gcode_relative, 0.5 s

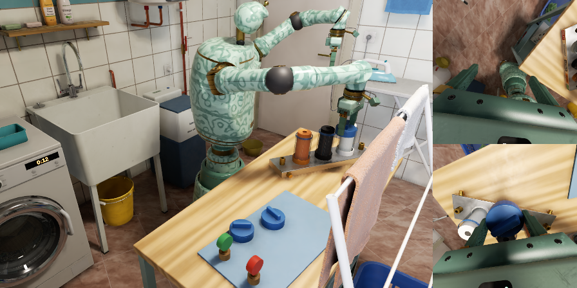R 570 -242 1037, -1 -1 -100, -44 -90 1, 72. L 484 246 1168, 0 0 -100, 0 -100 0, 110. Base. Camera 481 -1388 1539, -31 82 -47, 94 35 -1

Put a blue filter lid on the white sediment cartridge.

T1 G91 G1 X16.5 Y94.9 Z6.9 A0.1 B0.0 C15.7 S63.5
